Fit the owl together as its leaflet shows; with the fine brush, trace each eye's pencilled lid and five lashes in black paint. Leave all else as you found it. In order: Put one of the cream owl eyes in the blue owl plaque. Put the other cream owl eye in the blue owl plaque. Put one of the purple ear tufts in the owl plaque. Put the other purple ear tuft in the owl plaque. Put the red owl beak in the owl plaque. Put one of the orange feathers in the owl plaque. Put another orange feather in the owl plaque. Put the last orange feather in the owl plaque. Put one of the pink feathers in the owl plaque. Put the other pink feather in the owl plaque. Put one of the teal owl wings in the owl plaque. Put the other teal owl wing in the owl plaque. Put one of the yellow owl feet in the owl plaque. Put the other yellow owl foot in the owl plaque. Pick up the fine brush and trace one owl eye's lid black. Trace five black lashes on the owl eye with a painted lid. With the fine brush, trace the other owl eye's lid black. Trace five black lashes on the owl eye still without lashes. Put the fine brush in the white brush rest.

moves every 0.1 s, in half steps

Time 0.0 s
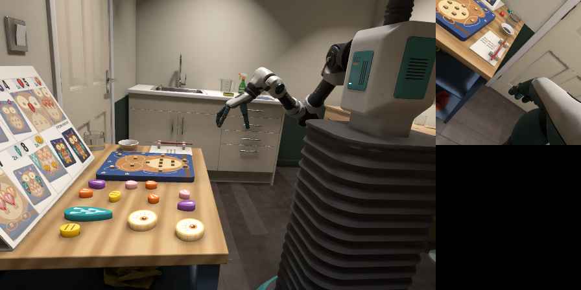C517 R525558511500600500401500487096t515488623i521606624m504606625r487607622l472604602e611544551

R500498496
R498492496e500490506
R498480496e500484500
R498464496e502474492
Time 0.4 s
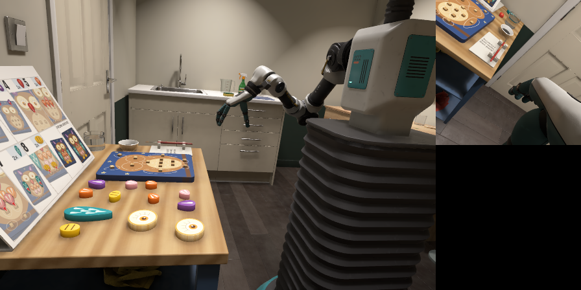C517 R524555511500600500401500487096t515488623i521606624m504606625r487607622l472604602e610543551

R500450496e502460494
R500442496e500448502
R500444496e500450502
R500448496e500454498
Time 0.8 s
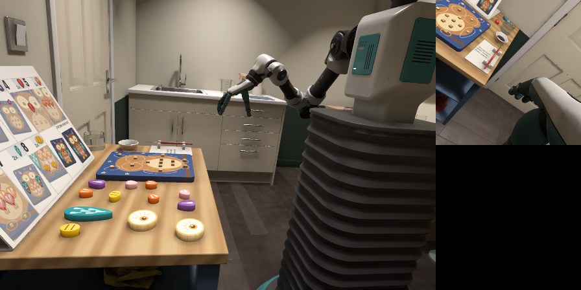C517 R525544511500600500401500487096t515488623i521606624m504606625r487607622l472604602e610534550

R500454496e502460494
R498456496e502458496
R498458496e504458494
R498458496e504458496
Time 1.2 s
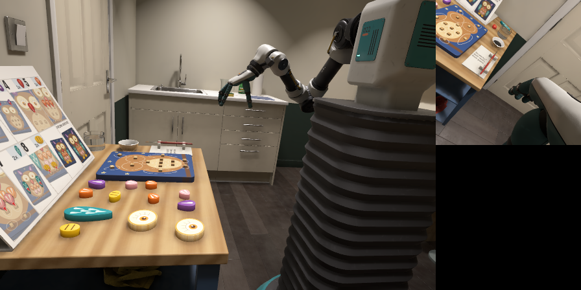C517 R525535511500600500401500487096t515488623i521606624m504606625r487607622l472604602e610527548

R500462496e506460496
R500472496e508468492
R500486496e508482494
hold
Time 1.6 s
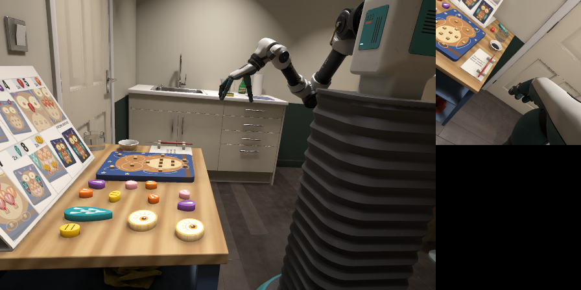C517 R525531511500600500401500487096t515488623i521606624m504606625r487607622l472604602e611521545

hold
R498498496
hold
hold
Rm500498500
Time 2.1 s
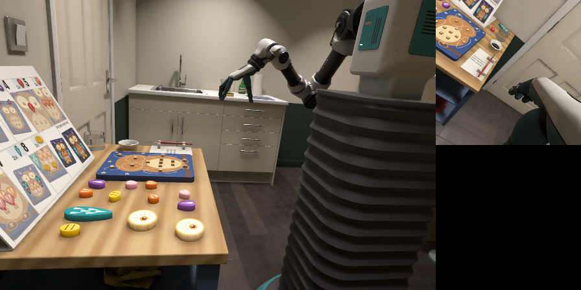C517 R525531511500600500401500487096t515488623i521606624m504606625r487607622l472604602e611522545

Ri498500500m500481499r500489501l500498501
Ri496500500m500456485r500458494l502476507
Ri495500500m502446462r502437467l506446496
Rm502460457r503451448l507440468
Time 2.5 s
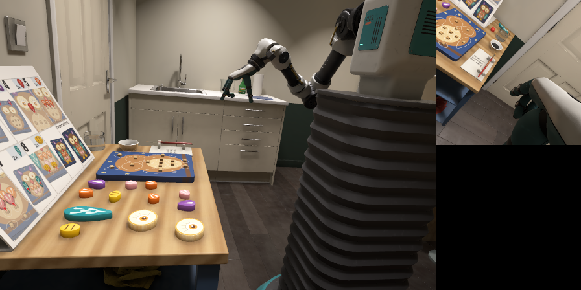C517 R525531511500600500401500487076t515488623i517605624m505552598r489549601l476561605e611522545

Ri498500500m502484470l505463455
Rl501490466
Rm500499494l500500486
Rt500501500i500499500m500500496r500501495l500501494
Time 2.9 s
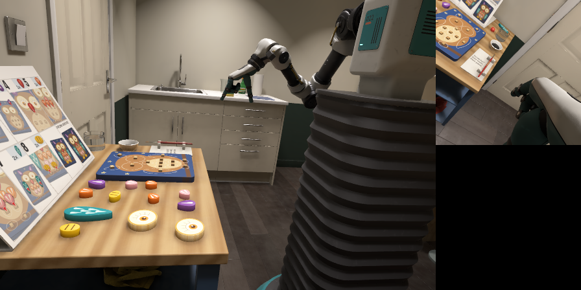C517 R525531511500600500401500487072t515488623i515605624m506544577r490540570l478538562e611522545

R484502496500504500500t500512501i500489501m500500497
R464512495500510500500t500515501i500487501r500500497
R438524490500516500500t500514501i500485501
R416536486502522500500t500506501i500493501m500500499
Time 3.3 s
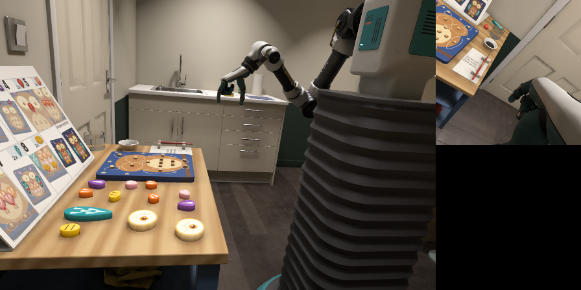C517 R518534510500600499400500493050t515502624i515591625m506544575r490540566l479539560e605530531

R402542483502524500500t501520500i501480500m500500497r500500498l500501498
R396544485502526500500t500509500i500492500m500500499r500500499l500500499
R396542489502526500500t501522497i501480497m500500498r500500498l501500498
R398544489502528502500t499492500i499509500m500500502r500500501l501500501
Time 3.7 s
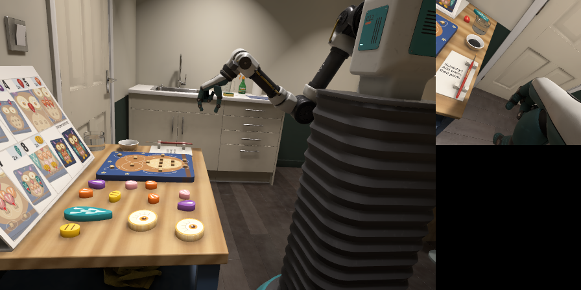C517 R495544507501600499401501512021t516522624i516571625m506544572r490540565l479539558e590534506

R398544489502528502500t499489500l500500501
R398544487502528502500
R396542487502528502500
R398542489502528504500
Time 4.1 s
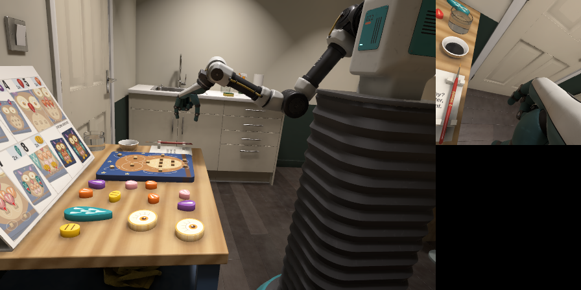C517 R474554504501600500405501531042t515508625i515586626m506544574r490540566l478539559e576528494

R404540491502526504500
R412536492500524502500
R428528494500520502500
R448520497500516504500
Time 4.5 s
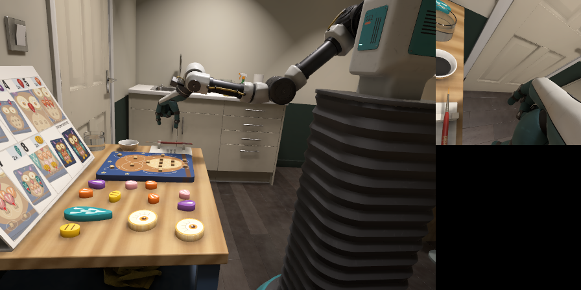C517 R459561503501600500410501544042t515507624i515586626m506544574r490540566l478539559e561517489

R472510497
R490502500502504502500
hold
hold
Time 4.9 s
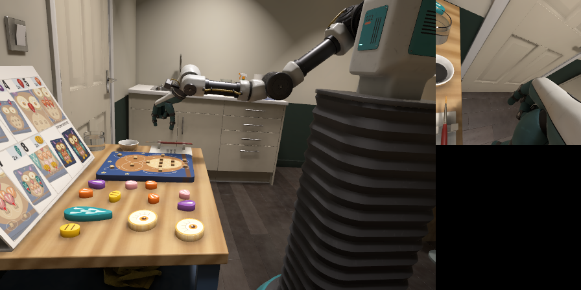C517 R455562502500600500412500547042t515507624i515586626m506544574r490540566l478539559e557513488

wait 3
R502494498
hold
hold
R504494498
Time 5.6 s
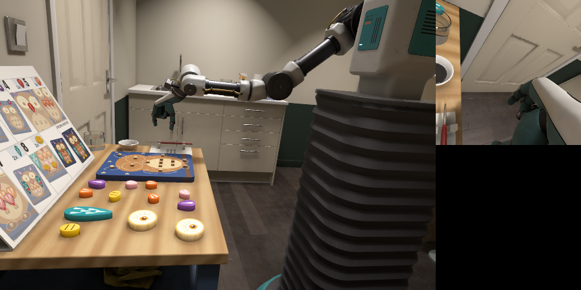C517 R455562502500600500412500548042t515507624i515586626m506544574r490540566l478539559e557513488

hold
hold
B501498504
B502494515
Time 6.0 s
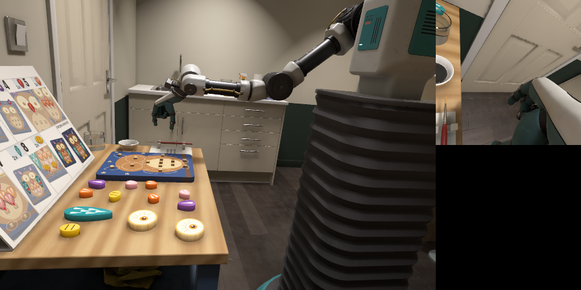C517 R455562502500600500412500547042t515507624i515586626m506544574r490540566l478539559e557513488

B505487532
B508481548
B511476561
B513473569
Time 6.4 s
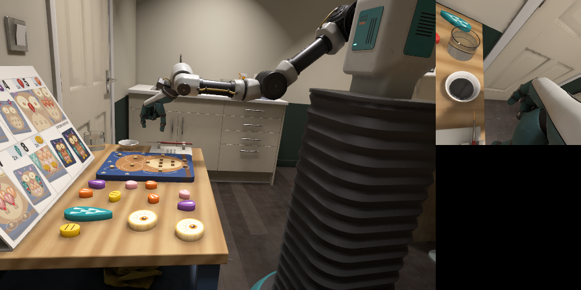C517 R446562487500600500407500536042t515507624i515586626m506544574r490540566l478539559e549513485

B514471572
B513472571
R502496496 B512475565
B509479554
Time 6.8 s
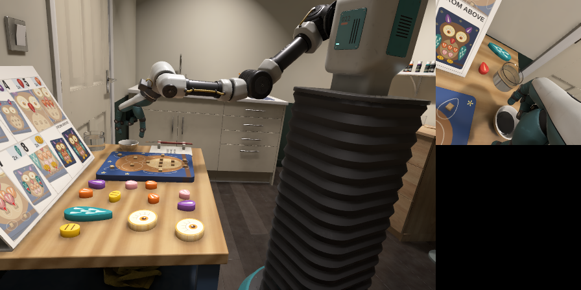C517 R434563461500600500401500517042t515507624i515586626m506544574r490540566l478539559e536513479

B507484541
B504491524
B501496511
B500494514
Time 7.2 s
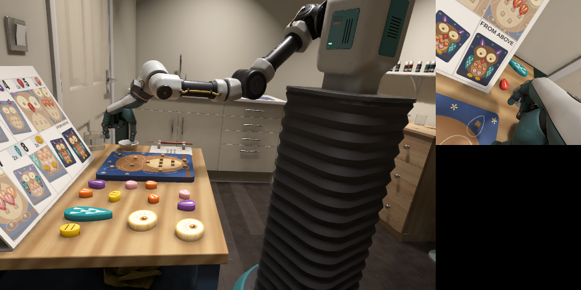C517 R431562449500600501400500508042t515507624i515586626m506544574r490540566l478539559e531514476

B499488529
B500480546
B500474559
B501470567
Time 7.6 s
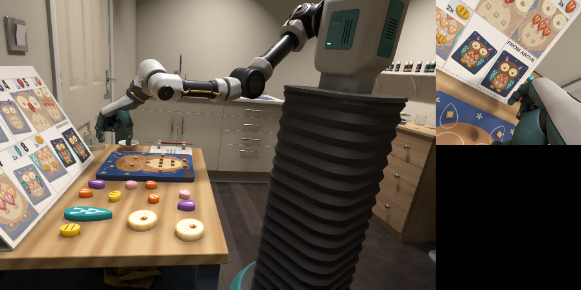C517 R432562437499600500400499499042t515507624i515586626m506544574r490540566l478539559e527513473

B500469573
B500470571
B500472566
B501476556
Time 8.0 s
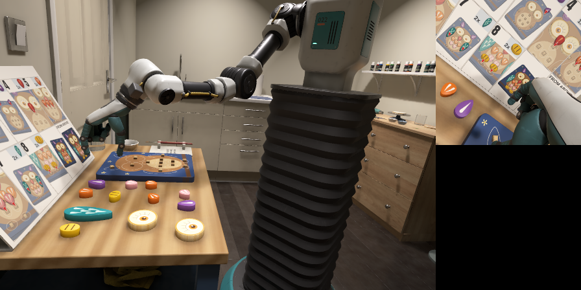C517 R434562413500600500402500479042t515507624i515586626m506544574r490540566l478539559e521513467

B500482543
B500489526
B499495512
B498496512
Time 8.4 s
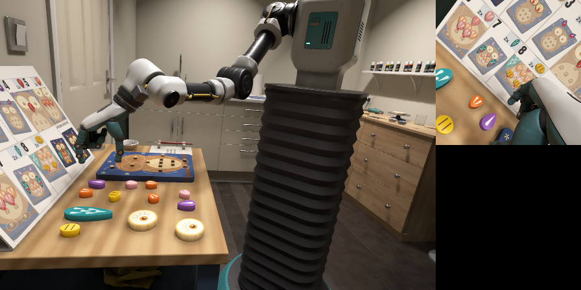C517 R438562399500600500405500468042t515507624i515586626m506544574r490540566l478539559e519513464

B495491525
B493483543
B490477558
B489473567
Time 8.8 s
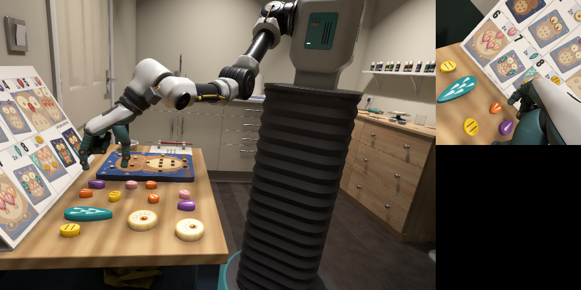C517 R445562390499600500408500460042t515507624i515586626m506544574r490540566l478539559e518513462

B488472572
B488471573
B489473570
B490477561
